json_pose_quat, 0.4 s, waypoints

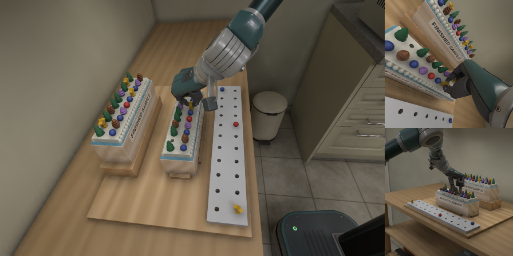R 588 -291 135, -7 -33 -94, 97 -24 1, 0, tips 16 36 124, 16 56 126, 6 45 62, -10 42 56, -22 42 51. Camera 549 145 518, 7 -66 -75, -100 1 -10
{"arm": {"position": [0.588, -0.291, 0.135], "rotation": [0.111, 0.777, 0.605, -0.132], "gripper": 0.000, "thumb": [0.016, 0.036, 0.124], "index": [0.016, 0.056, 0.126], "middle": [0.006, 0.045, 0.062], "ring": [-0.010, 0.042, 0.056], "little": [-0.022, 0.042, 0.051]}}

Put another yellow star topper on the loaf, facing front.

{"arm": {"position": [0.588, -0.291, 0.140], "rotation": [0.111, 0.776, 0.607, -0.132], "gripper": 0.004, "thumb": [0.015, 0.033, 0.124], "index": [0.015, 0.060, 0.126]}}
